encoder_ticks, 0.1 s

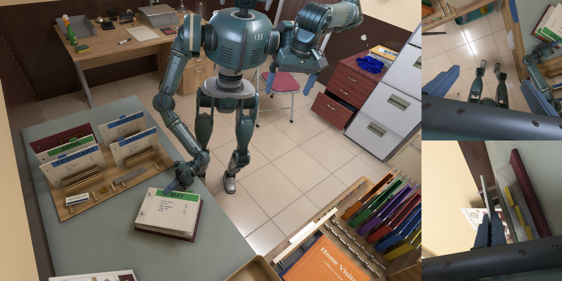R joints 42 22 -79 62 -34 -85 31, 603 -295 66, 74 -67 -9, 0 12 -99, 3. L joints 132 15 -113 68 -49 98 -133, 492 86 489, 0 0 -100, 0 -100 0, 110. Torso joints 469. Base. Camera 1089 -203 889, -68 8 -73, 4 100 8
2528,2301,1152,2755,1660,1082,2405,3,3555,2221,768,2818,1489,3161,536,110,469,0,0,2048

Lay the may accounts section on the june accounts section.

2528,2302,1152,2756,1659,1083,2406,0,3555,2221,768,2819,1489,3161,536,110,469,0,0,2048
